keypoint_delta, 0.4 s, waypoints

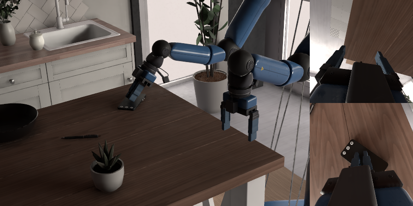R -137 827 1872, -58 76 -30, -46 0 89, 14. L 220 751 1403, 0 100 0, -66 0 75, 94. Camera 854, -2 42 91, 100 5 0

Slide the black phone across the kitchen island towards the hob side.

R471505547494501509496501520 L499501500500499499500499499
